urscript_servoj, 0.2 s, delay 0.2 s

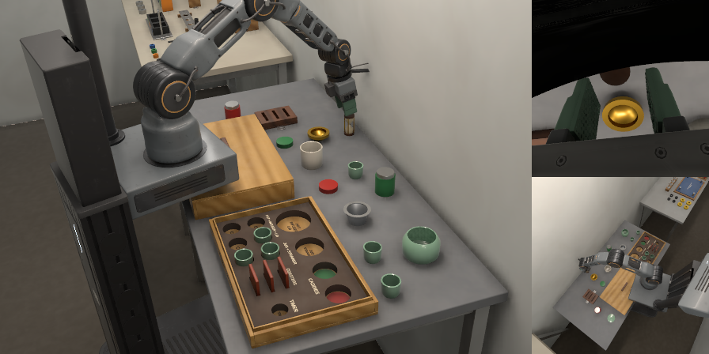R joints -7 55 80 -7 35 27, 634 59 899, 20 -5 -98, -25 -97 0, 46. Torso joints 581. Base. Camera -351 -1250 1725, 39 74 -55, 86 -51 -7
servoj([-0.1262, 0.9607, 1.3914, -0.1292, 0.6034, 0.4776])
rq_move(129)
set_torso([0.581])
set_base([0.000, 0.000, 0.0000])

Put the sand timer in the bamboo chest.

servoj([-0.1306, 1.0191, 1.3451, -0.1323, 0.5904, 0.4865])
set_base([0.000, 0.000, -0.0001])
